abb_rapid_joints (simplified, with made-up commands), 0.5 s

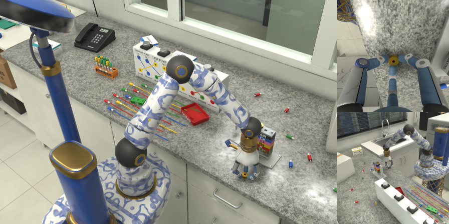R joints 10 37 -44 111 35 45 -39, 368 -301 911, 0 -1 -100, 83 -56 0, 24, tips 0 -19 146, 18 13 147, -16 9 147. Torso joints 554. Base. Camera -529 -692 2036, 58 50 -64, 62 -78 -5
MoveAbsJ [10.1,37.1,-43.5,111.4,35.4,45.4,-39.3], v10, fine, tool0;
g_MoveTo 24.1;
Set_thumb [0.0,-19.4,146.2];
Set_index [18.2,12.8,147.1];
Set_middle [-16.3,8.7,146.6];
Set_torso [554.0];
Set_base [0.0,0.0,0.0];

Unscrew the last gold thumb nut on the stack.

MoveAbsJ [4.1,34.8,-51.5,109.7,34.2,52.0,-21.4], v100, fine, tool0;
g_MoveTo 33.1;
Set_thumb [0.0,-24.0,146.2];
Set_index [21.5,12.4,146.1];
Set_middle [-21.4,11.7,146.6];
Set_base [0.2,0.0,0.0];
